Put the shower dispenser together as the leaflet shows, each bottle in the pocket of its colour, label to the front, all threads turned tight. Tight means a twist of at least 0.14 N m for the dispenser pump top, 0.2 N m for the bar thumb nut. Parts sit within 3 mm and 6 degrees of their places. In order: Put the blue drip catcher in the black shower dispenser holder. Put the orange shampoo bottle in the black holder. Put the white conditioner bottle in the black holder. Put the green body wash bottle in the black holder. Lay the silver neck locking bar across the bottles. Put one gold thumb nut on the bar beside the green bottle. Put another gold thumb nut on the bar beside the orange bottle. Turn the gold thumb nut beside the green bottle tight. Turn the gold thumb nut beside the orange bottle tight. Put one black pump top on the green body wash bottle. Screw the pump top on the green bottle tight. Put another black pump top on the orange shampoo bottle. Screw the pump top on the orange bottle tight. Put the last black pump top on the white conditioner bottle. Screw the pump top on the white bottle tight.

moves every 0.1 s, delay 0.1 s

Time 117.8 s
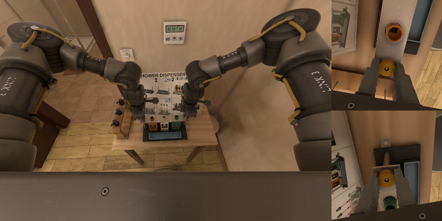C556 R525642335500600500507500400024e575537332 L464642332500600500490500401024e412543332 E500556

R500500500500562500500e504508501 L500501500500562500500e505491500
R500500500500563500500 L500501500500563500500
R500500500500562500500 L500501500500562500500
R500500500500562500500 L500501500500562500500e505492500
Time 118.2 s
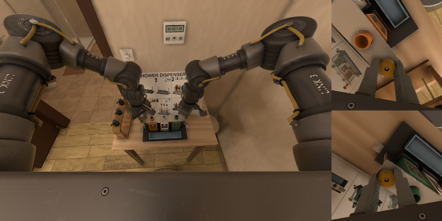C556 R525643335500600500423500436024e577542332 L464642332500600500413500450024e414539332 E500556

R500500500500561500500 L500501500500562500500
R500500500500562500500e504508500 L500501500500563500500
R500500500500562500500 L500501500500562500500
R500500499500562500500 L500501500500562500500e506491500
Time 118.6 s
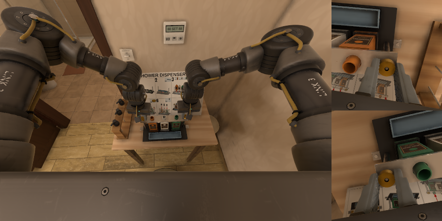C556 R525643335500600500400501503024e579545332 L464642332500600500402500521024e415536332 E500556

R500500499500562500500 L500501500500562500500e503495500
R500500499500562500500 L500501500500562500500e498502500
R499500500500563500500e499498500 L500501500500562500500
R499500500500562500500 L500501500500562500500
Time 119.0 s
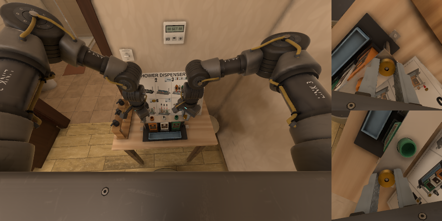C556 R525642335500600499435501576024e580548332 L464642332500600500449500586024e416534331 E500556

R499500500500562500500e499499501 L500501500500563500500e499500500
R500500500500562500500 L500501500500563500500
R499500500500563500500e499497500 L500501500500562499500
R499500500500562500500e499496500 L500501500500561499500e500498500
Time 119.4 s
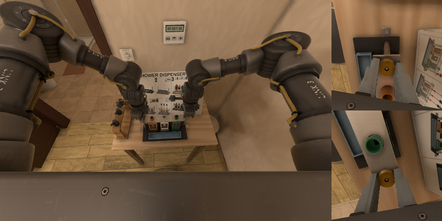C556 R525642335500600499523501597024e580548332 L464642332500600500540500592024e417534331 E500556

R499500500500562500500 L500501500500562500500e496506501
R499500500500562500500 L500501500500562500500
R500500500500562500500 L500501500500562500500
R500500500501549500500 L500501500500550500500
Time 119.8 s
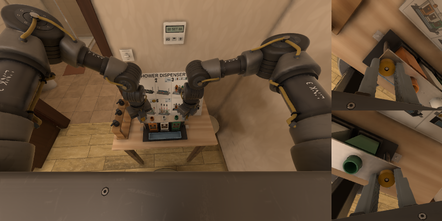C556 R525643335500600499588500547024e581551332 L464643332500600500595500532023e416535331 E500556

R500500500501527500500 L500501500500527500500
L500501500500509500500
hold
hold
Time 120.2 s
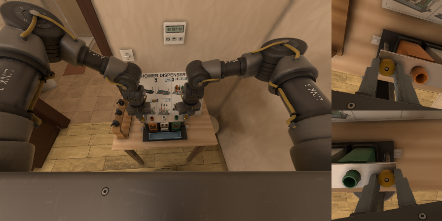C556 R525643335500600500597500525024e581552331 L464643332500600500600500508023e417534332 E500556

R499500500500500500510 L500501500500500500510
R499500500500500500508 L500501500500500500509
hold
hold
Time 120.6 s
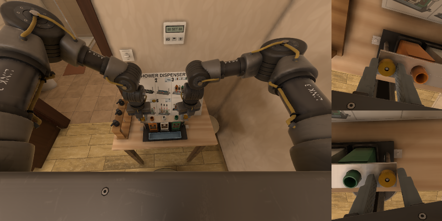C556 R525643335500600500597500525032e581552331 L464643332500600500600500508033e417534331 E500556

R500500500500496500500 L500499500500495500500
R501500499500477500500e499493501 L500499500500476500500
R501500499500455500500 L500499499500455500500
R500499500500442500500 L500500500500442500500
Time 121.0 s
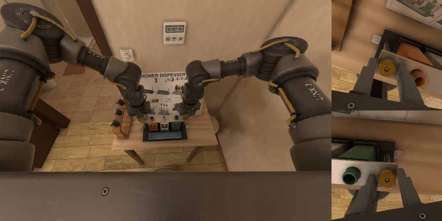C556 R525643334500600500590500543032e581551331 L464643332500600500596500527032e417535331 E500556

R499499500500439500500 L500500500500438500500
R500500500500438499500e495489501 L500500500500438500500e496507500
R500500500500438499500 L500500500500438500500
R500499500500438500500 L500500500500439500500
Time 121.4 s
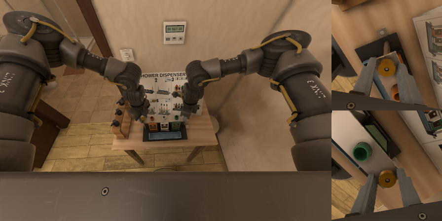C556 R525643334500600500530500595032e580547332 L465643331500600500546500589032e414538331 E500556

R500499500500438500500e495491500 L500500500500437500500
R501500500500438500500 L500500500500438500500
R500500500500438500500e494488500 L500500500500438500500
R500500499500438500500 L499500499500439501500e499507500
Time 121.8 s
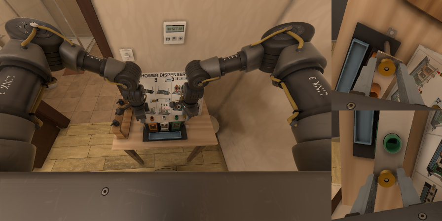C556 R525643335500600500449500586032e578543332 L464642332500600500464500593032e412541332 E500556

R500499500500438500500 L500500499500438501500
R500500500500438500500 L500500500500438500500
R501500500500438500500e495489500 L500500500500438500500e497506500
R500500500500438500500 L500500500500438500500
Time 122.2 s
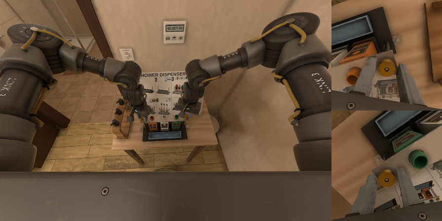C556 R525642335500600500402500520032e576539332 L464642332500600500407500537032e411544332 E500556

R500499500500438500500 L500500500500438500500
R500500500500438500500 L500500500500437500500
R500499500500438500500e493489499 L500500500500437500500e499507499
R500500500500438500500 L500500500500438501500e500502501
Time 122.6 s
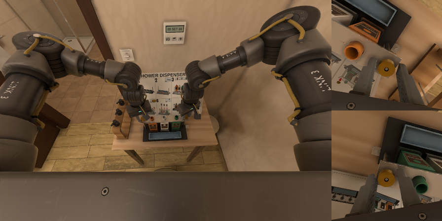C556 R525643335500600500426500433032e573535332 L464643332500600500416500446032e409548331 E500556

R500499500500438500500e497495499 L500500500500438500500e504494501
R500500499500438500500 L500500499500438500500
R500500499500438500500 L500500499500438500500
R500499500500438500500e501501500 L501499500500438500500e498506500
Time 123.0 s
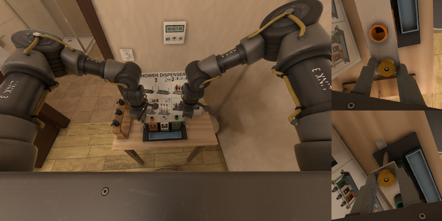C556 R525643334500600500490500401032e572533331 L464643332500600500473500404032e410547331 E500556

R500500501500439500500 L500500500500439500500e503497500
R500500500500439500500e501501500 L500500500500438500500e503494501
R500500500500438500500 L500500500500438500500
R500500499500438500500 L500500500500438500500
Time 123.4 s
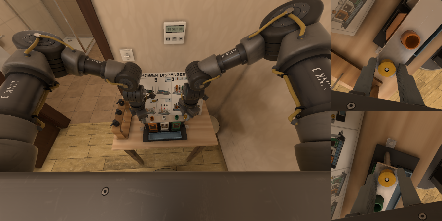C556 R525643334500600500574500432032e572533331 L464643332500600500562500421032e410548331 E500556

R500500500500441500468 L500500500500441500468e498506500
R500499500500461500500 L500500500500460500500
R500499500500483500500
hold
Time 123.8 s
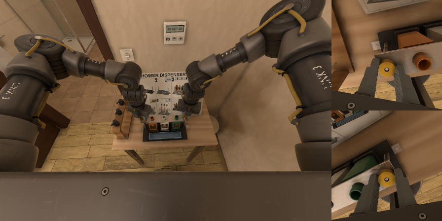C556 R525643334500600500598501481024e571531331 L465643332500600500594500466024e410549331 E500556

R500500500500503500500 L500500499500504500500
R500500500500523500500 L500500499500523500500
R500500500500545500500 L500500499500545500500
R500500500500559500500e505508501 L500500499499559500500e503492500
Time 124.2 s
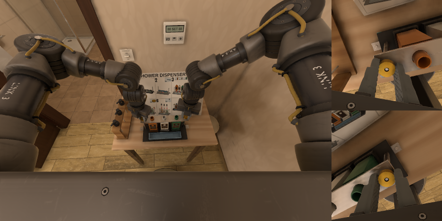C556 R525643334500600500589500455024e572532331 L465643332500600500581500441024e410549331 E500556

R500500500500562500500 L500500500499562500500
R500500500500562500500 L500500500500562500500
R500500500500562500500 L500500500500562500500e502491501
R500500500500562500500 L500500500500562500500
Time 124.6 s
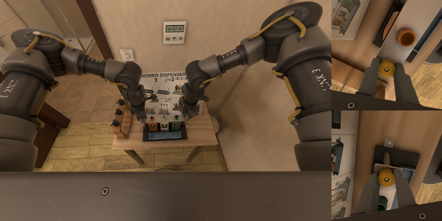C556 R525643335500600500537500407024e573535331 L464643332500600500521500402024e411546332 E500556

R500500500500563500500 L500500500500562500500
R500500500500562500500e505509500 L500500500500562500500e504491500
R500500500500562500500 L500500500500562500500
R500500500500562500500 L500500500500562500500
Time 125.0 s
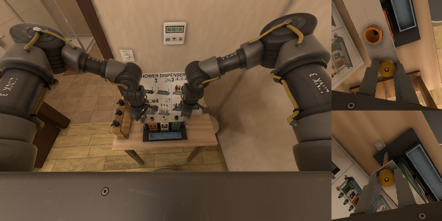C556 R525643335500600500446500416024e576539332 L465643332500600500433500425023e413542332 E500556

R500500499500562500500 L500500500500562500500
R500500499500562500500e504508500 L500500500500562500500e505491500
R500500499500562500500 L500500500500562500500
R500500499500561500500 L500500500501561500500
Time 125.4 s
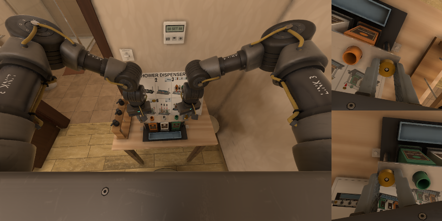C556 R525642335500600500401500483024e578543332 L464642332500600500400500499023e414539332 E500556

R500500499500562500500 L500500500500562500500e505490500
R500500499500562500500 L500500500500562500500
R499500499500562500500e503508500 L500500500500562500500
R499500499500562500500 L500500500500562500500
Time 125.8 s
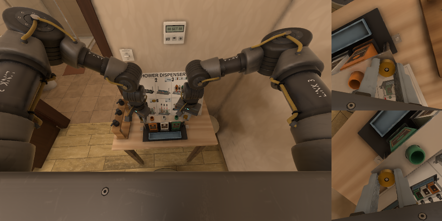C556 R525643335500600500422500562024e579547332 L464643332500600500432500574023e416536331 E500556

R499500499500562500500e502504500 L500500500500562500500e499500500
R499500499500562500500e499498500 L500500500500562500500
R499500499500562500500 L500500500500562499500
R499500499500562500500e501503500 L500500500500562499500
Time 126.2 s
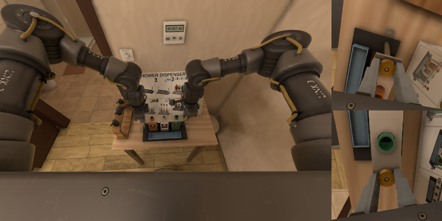C556 R525642335500600500493500600024e580547332 L464642332500600500509500600023e417534331 E500556

R499500500500562500500e501503501 L500500500500562500500e497504500
R499500500500562500500e498497500 L500500500500562500500
R499500500501562500500e499498500 L500500500500562500500
R499500500501562500500 L500500500500563500500
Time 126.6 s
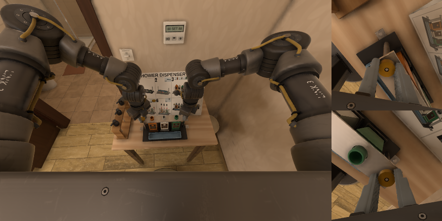C556 R525643335500600499562500579024e580548332 L464643332500600500573500568023e416535331 E500556

R499500500501558501500 L500500500500558500500
R499500500500540501500 L500500500500539500500
L500500500500517500500
hold
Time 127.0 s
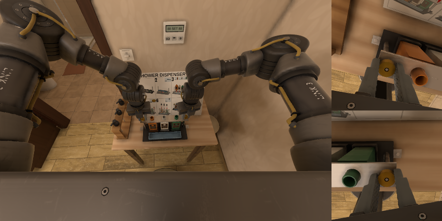C556 R525643335500600500597500525024e580550332 L464643332500600500600500510023e418533331 E500556

hold
hold
R499500500500500500510 L500500500500499500510
R499500500500500500508 L500500500500499500509
L500500500500500500500
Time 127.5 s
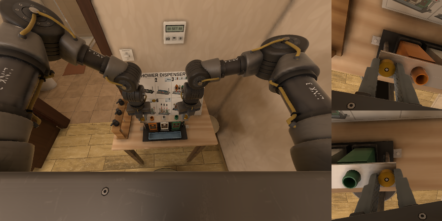C556 R525643335500600500597500524026e580550332 L464643332500600500600500509031e418533331 E500556

R500500500
hold
hold
R500500500500489500500e499496501 L500500499500488500500
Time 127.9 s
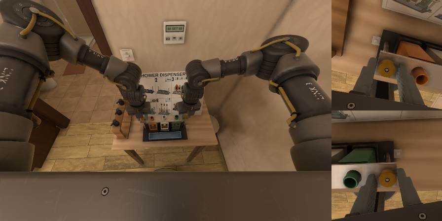C556 R525643335500600500597500524032e581550331 L464643332500600500600500509032e418533331 E500556

R500500500500470500500 L500500499500467500500
R500500500500455500500 L500500500500451500500
R500500499500448500500e497492500 L499500500500443500500
R500500499500447500500 L500500500500443500500
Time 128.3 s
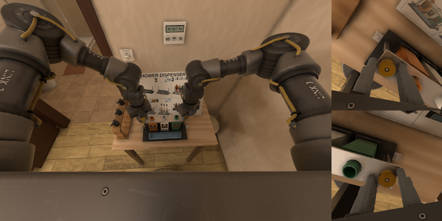C556 R525643335500600500579500562032e580549332 L465643332500600500586500552032e417535331 E500556

R500499500500447500500 L500500499500442500500e496506500
R500500500500447500500 L500500500500442500500
R500500500500447500500e495491500 L500499500500442500500
R500500500500447500500 L500499500500442500500
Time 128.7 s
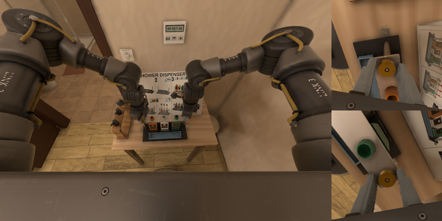C556 R525643335500600500510500600032e579545332 L464642332500600500515500599032e414538332 E500556

R500499500500447500500 L500500500500442500500
R500499499500447500500e495490500 L500500500500442500500
R500500500500447500500 L500500500500442500500
R500500500500447500500 L500500500500442500500e500506500
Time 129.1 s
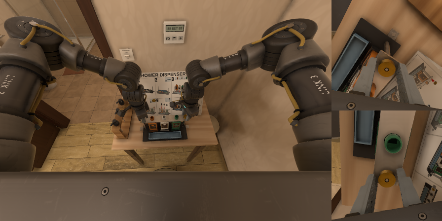C556 R525642334500600500450500586032e578542332 L464642332500600500449500586032e413541331 E500556

R500500500500447500500 L500501499500442500500
R500499500500447500500 L500500500500442500500
R500500500500447500500e495490500 L500499500500442500500
R500500500500447500500 L500499500500442500500
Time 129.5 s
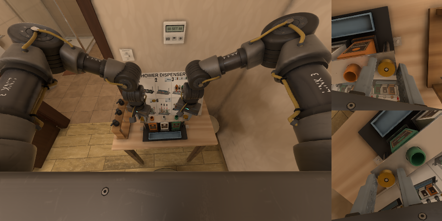C556 R525643335500600500406500533032e576539332 L464643332500600500403500525032e411543331 E500556

R500500500500446500500 L500500499500442501500
R500500500500457500468 L500500499500453500468
R500500500500476500500 L500500500500474500500
hold
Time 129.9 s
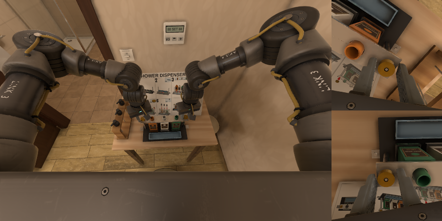C556 R525643335500600500404500470026e574536332 L464643331500600500409500458030e410547331 E500556

R500500499
hold
hold
R500500499500510500500 L500500500500511500500e504496500
R500500499500528500500 L500500500500531500500
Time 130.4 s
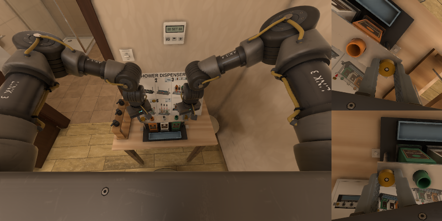C556 R525643335500600500404500471024e574536332 L464643332500600500409500459024e410547331 E500556

R500500499500543500500e502504500 L500500500500548500500
R500500499500549500500 L500500500500555500500
R500500499500550500500 L500500500500556500500
R499500499500550500500 L500500500500556500500e505490500
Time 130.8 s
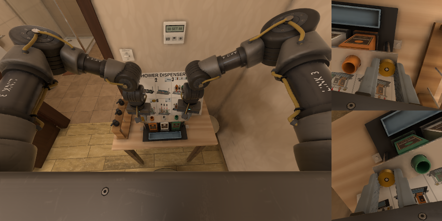C556 R525643335500600500405500531024e575538332 L464643331500600500403500526024e411544331 E500556

R499500499500550500500 L500500500501556500500
R499500499500550500500 L500500500501556500500
R499500499500550500500e505506501 L500500500500556500500
R499499499500550501500 L500500500500557500500
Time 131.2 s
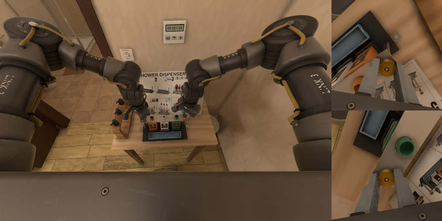C556 R525642335501600500438500578024e576540332 L464642331500600500440500580024e412541331 E500556

R499499499500550501500 L500500500500556500500
R499499499500550501500 L500500500500556500500
R499499499500550500500e504506500 L500500500500555500500
R499499500500550500500 L500500500500556500500e506491500
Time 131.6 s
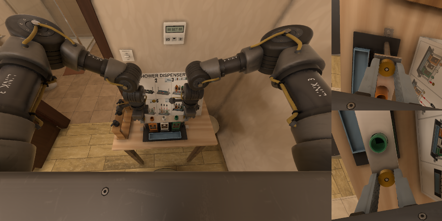C556 R525643334500600500508500600024e579545332 L464643331500600500520500598024e414539332 E500556

R499499500500550500500 L500500500500555500500
R499499500500549500500 L500500500500552500500
R500500499500548500500 L500500500500548500500
R500500499500547501500e503506499 L500499500500547500500e502497499
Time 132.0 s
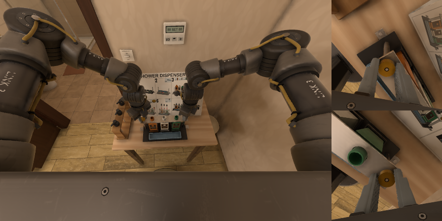C556 R525643335500600500561500580024e579547332 L464643332500600500573500569024e416537332 E500556

R500500499500538501500 L500499499500538500500e504492499
R499500500500522500500 L500499499500522500500
hold
hold
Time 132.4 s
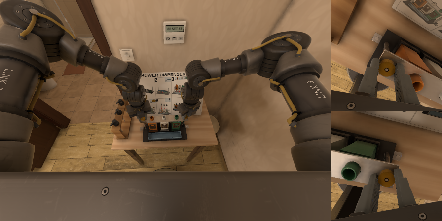C556 R525643335500600500588500548024e580548332 L464643332500600500594500533024e417534331 E500556

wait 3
L500499499
hold
hold
R500500500500500501510 L500499499500500500510
R500500500500500501508 L500499499500500500508
hold
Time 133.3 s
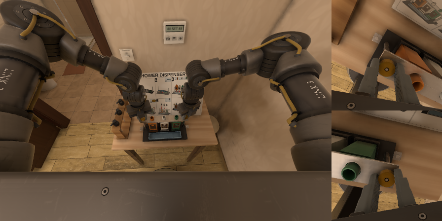C556 R525643335500600500588500547026e580548332 L464643332500600500594500533024e417534331 E500556

hold
hold
hold
R500499500500489500500 L500500500500490500500
R500499500500470500500 L500499500500472500500
